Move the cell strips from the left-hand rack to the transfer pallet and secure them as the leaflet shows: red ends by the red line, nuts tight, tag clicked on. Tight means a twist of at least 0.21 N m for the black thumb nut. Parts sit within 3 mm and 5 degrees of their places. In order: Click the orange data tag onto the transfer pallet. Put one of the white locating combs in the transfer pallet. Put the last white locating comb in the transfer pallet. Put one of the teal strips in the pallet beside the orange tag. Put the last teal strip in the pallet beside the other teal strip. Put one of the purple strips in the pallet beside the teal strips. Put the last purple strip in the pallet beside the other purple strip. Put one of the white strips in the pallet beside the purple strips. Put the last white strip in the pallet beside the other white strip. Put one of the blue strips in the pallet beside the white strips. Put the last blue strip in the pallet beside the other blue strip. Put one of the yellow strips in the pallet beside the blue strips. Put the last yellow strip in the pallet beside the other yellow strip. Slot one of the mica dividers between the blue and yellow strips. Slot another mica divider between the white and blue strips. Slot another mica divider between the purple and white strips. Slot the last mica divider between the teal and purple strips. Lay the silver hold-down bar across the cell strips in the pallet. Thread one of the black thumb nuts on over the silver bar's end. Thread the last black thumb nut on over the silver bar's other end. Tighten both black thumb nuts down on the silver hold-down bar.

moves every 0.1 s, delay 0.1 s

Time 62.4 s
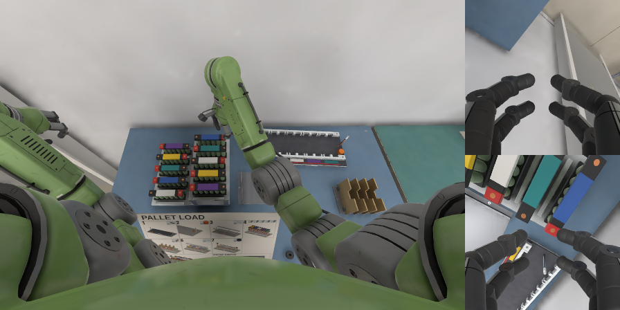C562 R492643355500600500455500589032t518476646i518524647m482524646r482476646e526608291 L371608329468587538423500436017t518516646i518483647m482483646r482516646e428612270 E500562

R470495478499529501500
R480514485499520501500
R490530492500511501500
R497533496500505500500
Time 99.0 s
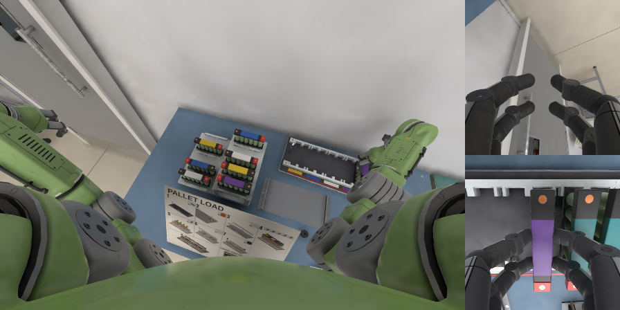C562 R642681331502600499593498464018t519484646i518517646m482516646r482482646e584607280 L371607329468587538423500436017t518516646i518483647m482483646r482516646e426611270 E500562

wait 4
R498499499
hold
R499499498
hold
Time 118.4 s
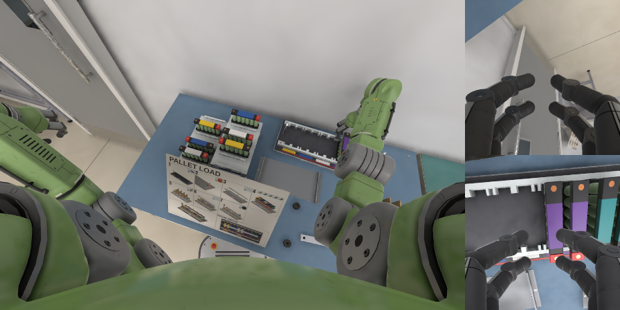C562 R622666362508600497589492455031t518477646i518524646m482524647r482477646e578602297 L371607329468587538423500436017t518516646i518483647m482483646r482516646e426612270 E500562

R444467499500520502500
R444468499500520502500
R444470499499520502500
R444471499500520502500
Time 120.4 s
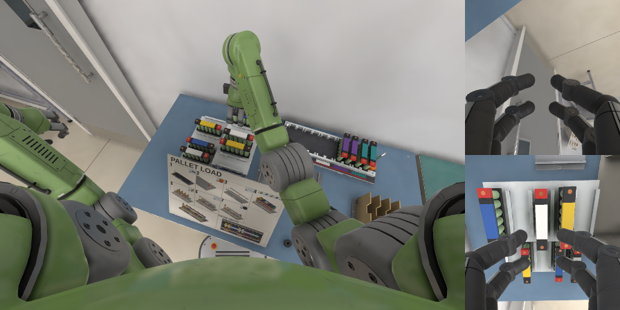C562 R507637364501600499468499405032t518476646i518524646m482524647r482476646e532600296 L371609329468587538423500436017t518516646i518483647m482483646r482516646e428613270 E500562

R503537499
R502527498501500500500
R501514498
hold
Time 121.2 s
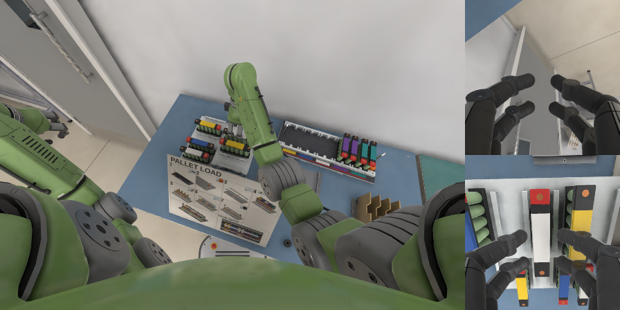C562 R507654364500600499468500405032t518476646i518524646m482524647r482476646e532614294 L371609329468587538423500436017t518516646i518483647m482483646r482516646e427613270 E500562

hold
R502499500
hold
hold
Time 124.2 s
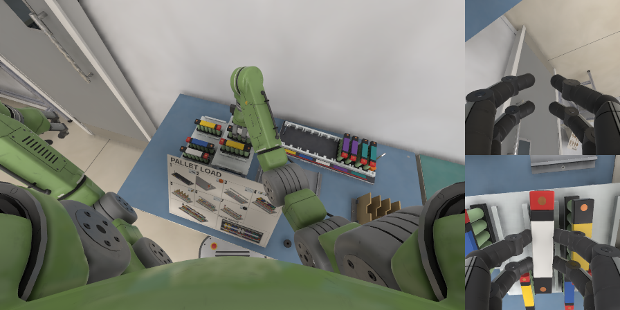C562 R514655361500600500459500409018t518484646i518517646m482517646r482483646e536616290 L371609329468587538423500436017t518516646i518483647m482483646r482516646e428613270 E500562

R559495478500524500500e523494474
R560498481499524500500e521494477
R560500484499524499500e518496482
R560502488499525499500e517501489
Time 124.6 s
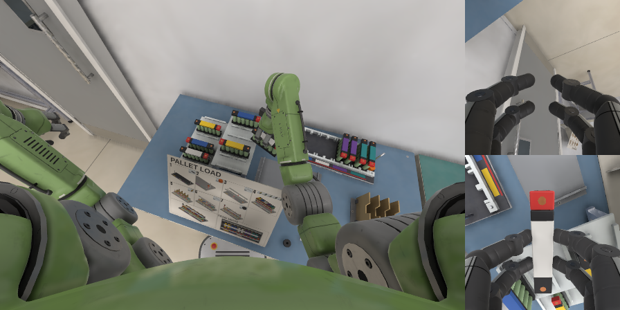C562 R538654352499600501431500428018t518484646i518517646m482517646r482483646e546614278 L371609329468587538423500436017t518516646i518483647m482483646r482516646e427614271 E500562

R561504492499525499500e516504495
R562507496500525499500e516504501
R562509500500525498500
R560511506500525498500
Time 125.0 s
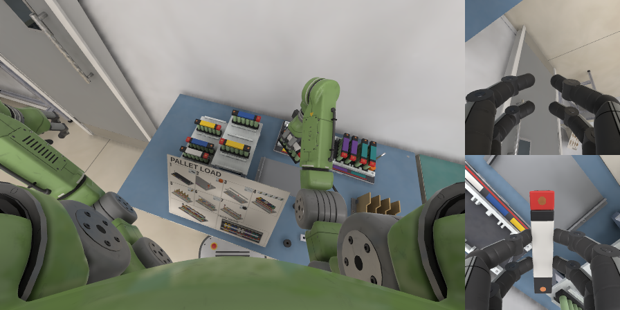C562 R564655348500600501409500458018t518484646i518517646m482517646r482483646e554614275 L371608329468587538423500436017t518516646i518483647m482483646r482516646e427613271 E500562

R559514510500524499500
R557516514500523499500
R556518517500523499500
R555518520501523498500
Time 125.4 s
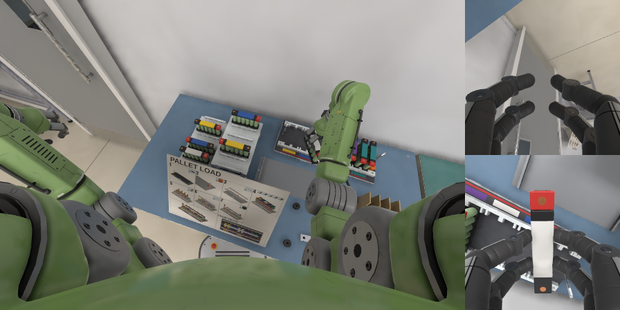C562 R589662353501600499400501493018t518484646i518517646m482517646r482483646e562616283 L371608329468587538423500436017t518516646i518483647m482483646r482516646e427613271 E500562

R553518521501522498500
R548517521501520499500
R542516519501518499500
R530515513502513498500
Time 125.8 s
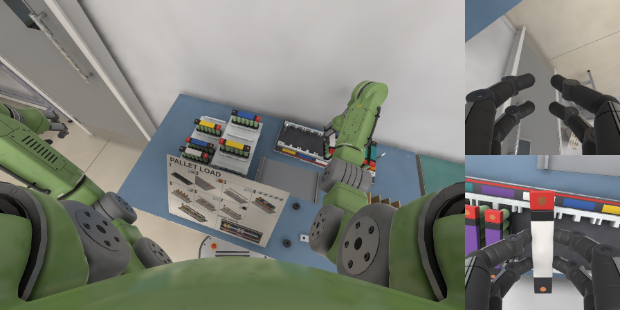C562 R612671362501600498403501525018t518484646i518517646m482517646r482483646e575614295 L371608329468587538423500436017t518516646i518483647m482483646r482516646e426613270 E500562

R517513507502507498500
R506507503501503499500
R501500500
hold
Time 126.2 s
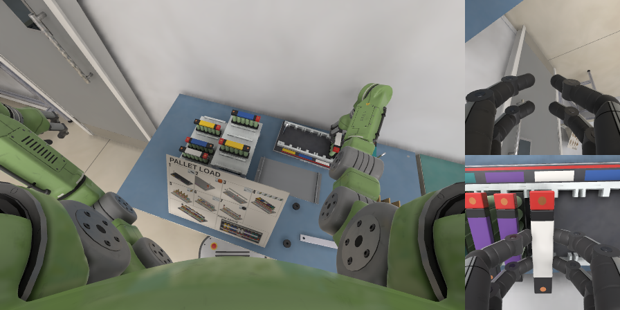C562 R621677366502600498407502538018t518484646i518517646m482517646r482483646e580611300 L371608329468587538423500436017t518516646i518483647m482483646r482516646e426613270 E500562

R499498499501500499500
R500498499
hold
R500499499
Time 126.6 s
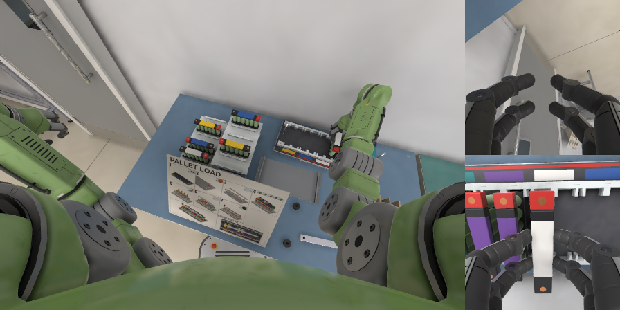C562 R621677366503600499407503538018t518484646i518517646m482517646r482483646e580612300 L371608329468587538423500436017t518516646i518483647m482483646r482516646e426613270 E500562

R499501499
R499502500501499500500
R499503500
R500503499
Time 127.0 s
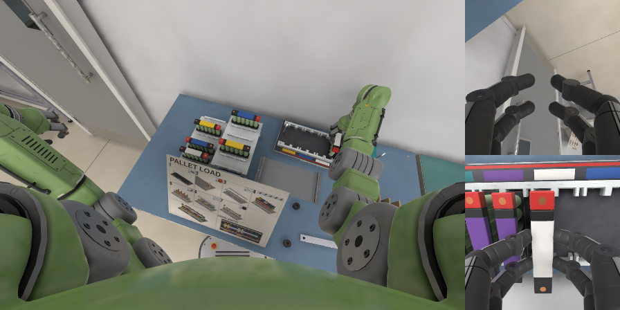C562 R621678366503600499407503537018t518484646i518517646m482517646r482483646e580612300 L371608329468587538423500436017t518516646i518483647m482483646r482516646e426613270 E500562

R500504499
R500504499
R499504499
R499506499
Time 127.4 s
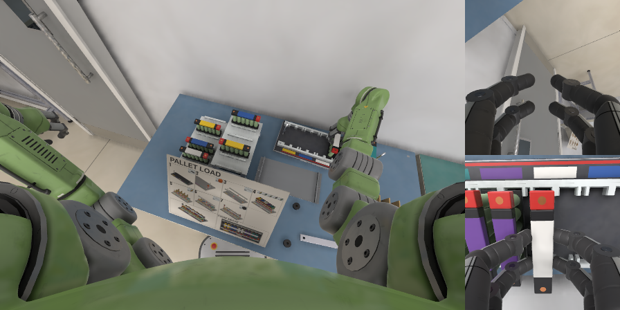C562 R621680366503600500407502537018t518484646i518517646m482517646r482483646e580612300 L371608329468587538423500436017t518516646i518483647m482483646r482516646e427613270 E500562

R500506500m501473487r501526488
R500506500
hold
Rm501474488r501526488
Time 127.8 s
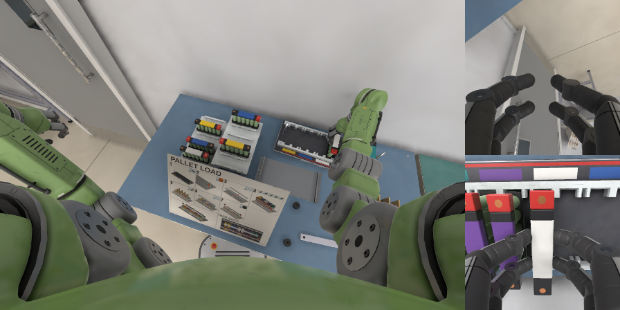C562 R621681367503600500407503537018t518483646i518517646m482516646r482483646e581613301 L371608329468587539423500436017t518516646i518483647m482483646r482516646e427613272 E500562

hold
hold
R501499501
R501494500
R501490499500500500500
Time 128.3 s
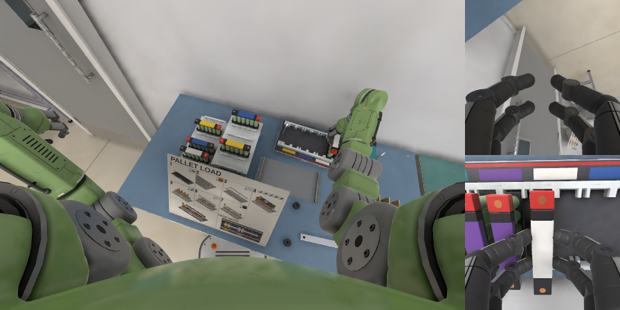C562 R621681367503600500407503537018t518483646i518517646m482517646r482483646e581613301 L371608329468587539423500436017t518516646i518483647m482483646r482516646e427613272 E500562

R500487497
R499489496
hold
hold
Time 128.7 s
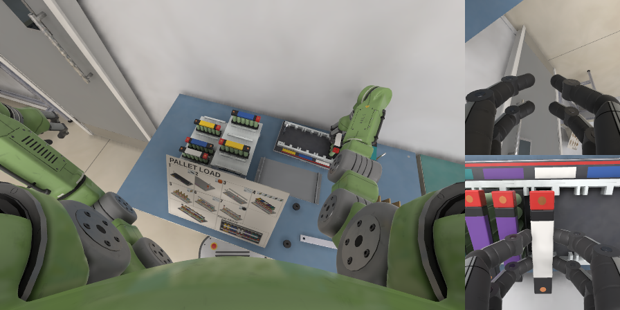C562 R621678365503600500407502537018t518483646i518517646m482517646r482483646e579613298 L371608328468587538423500436017t518516646i518483647m482483646r482516646e426613270 E500562

hold
hold
hold
hold
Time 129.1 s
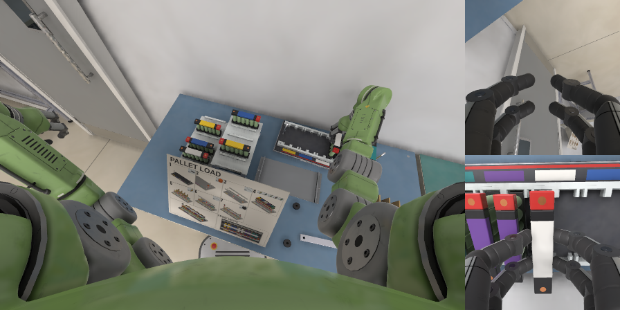C562 R621677366503600500407503537018t518483646i518517646m482517646r482483646e580613299 L371608329468587538423500436017t518516646i518483647m482483646r482516646e426613270 E500562

R499498499
hold
R499498499
hold
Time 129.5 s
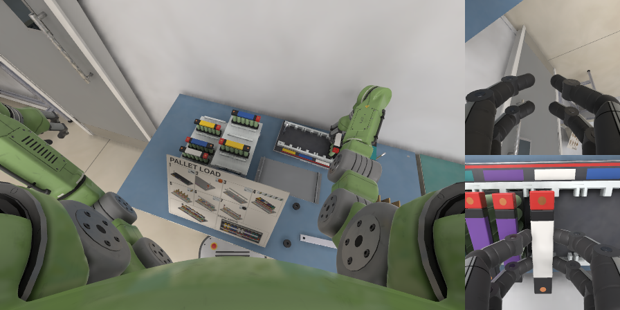C562 R621678366503600500407502537018t518483646i518517646m482517646r482483646e580613299 L371608329468587538423500436017t518516646i518483647m482483646r482516646e426613270 E500562

hold
R499499499
R499502499
R499503500499500501500
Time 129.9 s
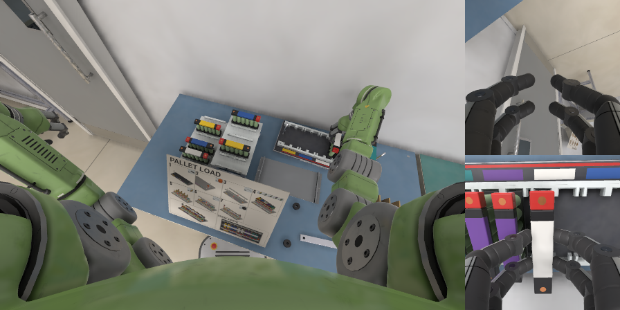C562 R621678366503600500407503537018t518483646i518517646m482517646r482483646e580613299 L371608329468587538423500436017t518516646i518483647m482483646r482516646e426613270 E500562

R499503500
R499504499
R499504498
R499504498
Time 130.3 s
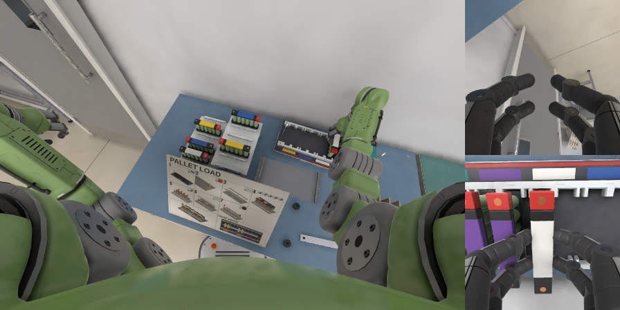C562 R620680366502600499407502537018t518483646i518517646m482517646r482483646e580612300 L371608329468587538423500436017t518516646i518483647m482483646r482516646e426613270 E500562

R499504498i501474487m501474488r501526488
R500503499i501474487m501474488r501526488
Ri501474487m501474488r501526488
R499499499i501474488m501474488r501526488
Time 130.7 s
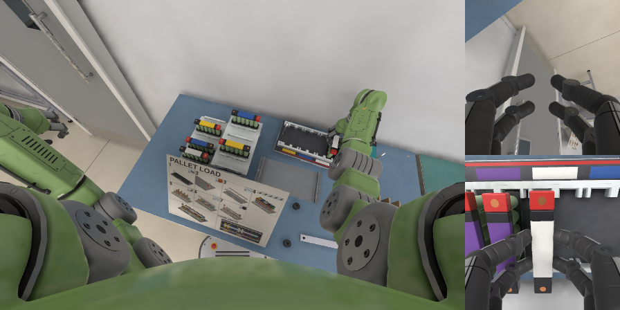C562 R621682366502600499407502537018t518483646i518517646m482517646r482483646e580613300 L371608329468587538423500436017t518516646i518483647m482483646r482516646e426613270 E500562

Ri501474488m501474488r501526488
Ri501474488m501474488r501526488
R499500498t500513495i501482493m501482493r501517493
Rt500503499i500496499m500496499r500504499
Rt500499500i500501500m500501500r500499500
Rt500499500i500501500m500501500r500499500
Rt500499500i500502500m500502500r500499500
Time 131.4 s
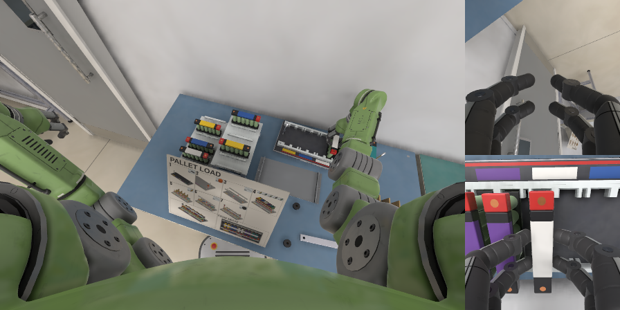C562 R621682366502600499407502537021t518481647i518519646m482518647r482481646e580613300 L371608329468587538423500436017t518516646i518483647m482483646r482516646e426613270 E500562

Rt500499500
R500500499r500499500
hold
Ri500499500
hold
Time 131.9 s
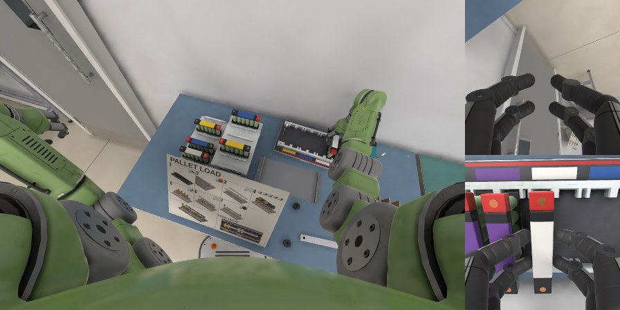C562 R621683366502600499407502537024t518480647i518520646m482520647r482480646e580613300 L371608329468587538423500436017t518516646i518483647m482483646r482516646e427613270 E500562

R499495499r500499500
R498482499500499500500
R492467498500497500500t500497500i500503500m500503500r500496500
R478458497500494500500t500496500i500504500m500504500
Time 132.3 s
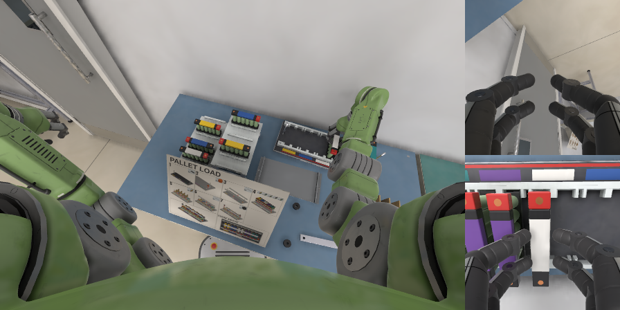C562 R620678366502600499407502536024t518480647i518520646m482520647r482479646e580613300 L371608329468587538423500436017t518516646i518483647m482483646r482516646e426613270 E500562

R464456495500490500500i500504500m500504500
R452461494500487500500
R445466494499485501500t500499500
R443470494498483501500
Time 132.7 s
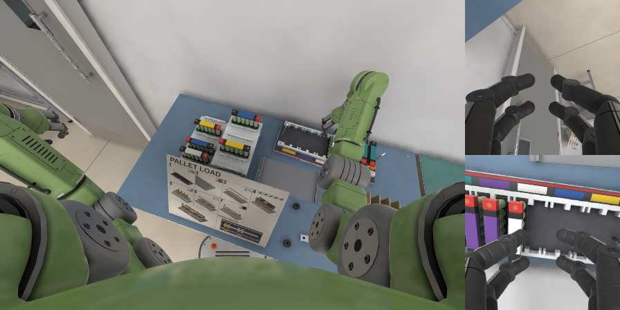C562 R603661364503600501402502521031t518476647i518524646m482524647r482476646e572613295 L371608329468587538423500436017t518516646i518483647m482483646r482516646e427613270 E500562

R442471495499483501500i500501500
R442474494499483501500
R441475493499483501500e476480491
R440478493499483501500e476475490
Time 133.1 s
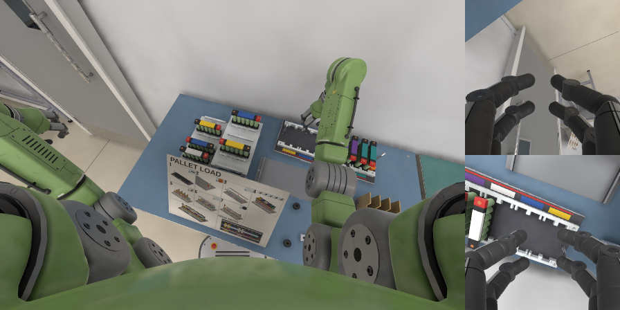C562 R578649362502600501400503496033t518476647i518524646m482524647r482476646e561611291 L371608329468587538423500436017t518516646i518483647m482483646r482516646e427613270 E500562

R438481493499482501500e477476490
R438485493499482501500e478482493
R437488493499482501500
R437493493499482501500
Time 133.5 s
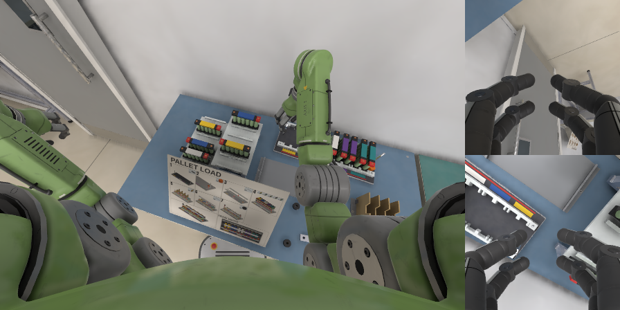C562 R555643361502600501404502473033t518476647i518525646m482524647r482476646e551602286 L371609329468587538423500436017t518516646i518483647m482483646r482516646e427614271 E500562

R437497493500482501500 L501499499
R437501493500482501500
R438506493499482502500
R439510493499482502500
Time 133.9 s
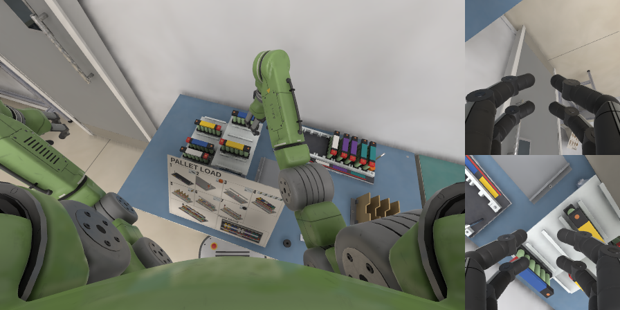C562 R524642358502600501416502445033t518476647i518525646m482524647r482476646e541601285 L371609329468587538423500436017t518516646i518483647m482483646r482516646e427614270 E500562

R439513493500482501500
R440517493501482501500
R441520493501483502500
R442522493500483502500e474506506
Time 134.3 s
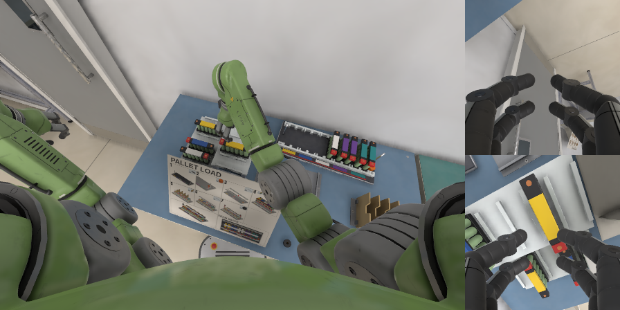C562 R497649355501600500434501425033t518476647i518525646m482524647r482476646e531604288 L371609329468587538423500436017t518516646i518483647m482483646r482516646e427614270 E500562

R443524493500483501500e472502507
R444526494501484501500
R446526494501485502500
R453526494501486502500
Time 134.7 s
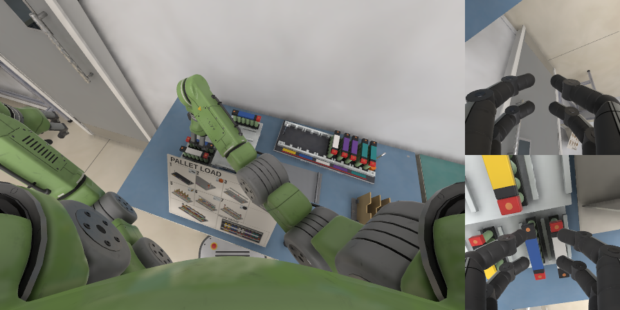C562 R472659353501600499455500411033t518476647i518525646m482524647r482476646e518604291 L371608329468587538423500436017t518516646i518483647m482483646r482516646e427613270 E500562

R464526495501489502500
R479525497501494502500
R492520499
R500511499501499501500
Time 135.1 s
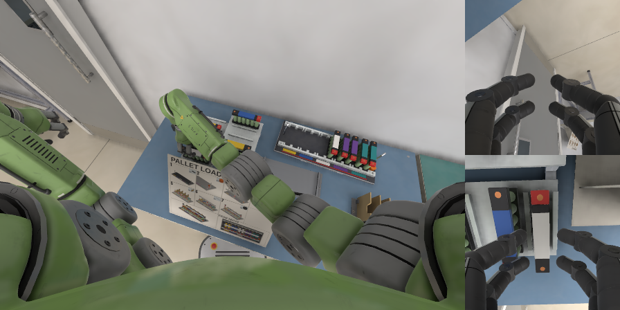C562 R458670352501600499467500406033t518476647i518525646m482524647r482476646e509605294 L372608329468587538423500436017t518516646i518483647m482483646r482516646e428613270 E500562

R502503499
R502500499500500501500
hold
hold
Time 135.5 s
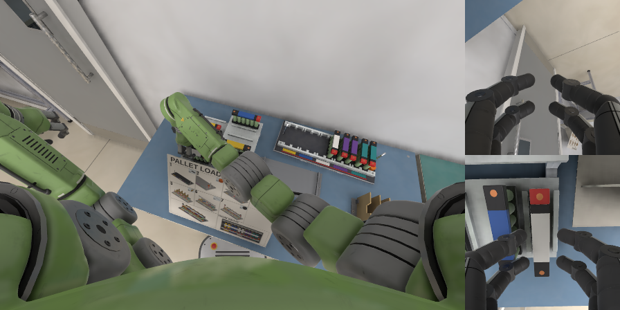C562 R458672352500600500468500405033t518476647i518525646m482524647r482476646e509606294 L371608329468587538423500436017t518516646i518483647m482483646r482516646e427613270 E500562

hold
hold
R502499499
R503499499
hold
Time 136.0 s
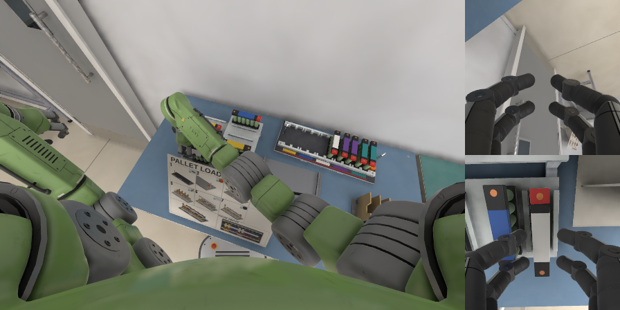C562 R458672352500600500468500405033t518476647i518525646m482524647r482476646e509606294 L371608329468587538423500436017t518516646i518483647m482483646r482516646e428613270 E500562

hold
hold
R501506499
R501513499t500504500i500498500m500497500r500502500
